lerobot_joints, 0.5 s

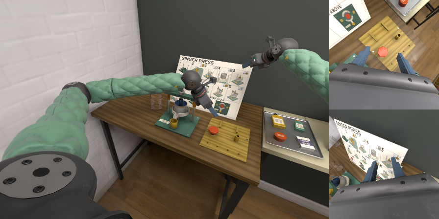R joints 84 4 -68 58 -104 51 -5, 1058 249 319, 47 65 -60, 81 -58 1, 39. L joints 63 66 -63 118 -102 59 6, 760 288 163, 43 -43 -79, -69 -72 1, 76. Torso joints 722. Base. Head 41 35. Camera 132 63 610, 61 53 -58, 65 -76 0
{"right_j1.pos": 83.9, "right_j2.pos": 3.6, "right_j3.pos": -68.0, "right_j4.pos": 57.5, "right_j5.pos": -103.6, "right_j6.pos": 51.3, "right_j7.pos": -5.3, "right_grip.pos": 36, "left_j1.pos": 63.1, "left_j2.pos": 65.7, "left_j3.pos": -63.3, "left_j4.pos": 117.5, "left_j5.pos": -102.2, "left_j6.pos": 58.9, "left_j7.pos": 6.1, "left_grip.pos": 69, "t1.pos": 721.9, "forward.pos": 0.0, "left.pos": 0.0, "turn_left.pos": 0.0, "pan.pos": 40.7, "tilt.pos": 35.0}

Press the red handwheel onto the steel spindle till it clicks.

{"right_j1.pos": 83.8, "right_j2.pos": 3.7, "right_j3.pos": -68.0, "right_j4.pos": 57.5, "right_j5.pos": -103.6, "right_j6.pos": 51.3, "right_j7.pos": -5.3, "right_grip.pos": 36, "left_j1.pos": 51.6, "left_j2.pos": 66.1, "left_j3.pos": -64.3, "left_j4.pos": 116.3, "left_j5.pos": -111.0, "left_j6.pos": 36.6, "left_j7.pos": 4.1, "left_grip.pos": 69, "t1.pos": 722.4, "forward.pos": -0.1, "left.pos": -0.1, "turn_left.pos": 0.0, "pan.pos": 40.7, "tilt.pos": 35.0}
